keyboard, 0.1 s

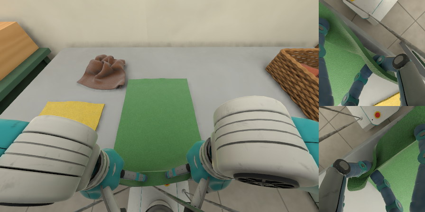R 96 328 37, 1 100 -1, -17 1 98, 3, tips 0 -10 121, 75 0 122, 0 6 119, -76 0 122. L -114 342 25, -1 100 0, -10 0 -100, 1, tips 0 10 122, 75 0 122, 0 -5 120, -83 0 119. Base. Head 0 54. Camera 395, 0 81 58, 100 0 0

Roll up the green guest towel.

R> f1 w5 k3 e1 x3 L> w4 k3 q1 x1
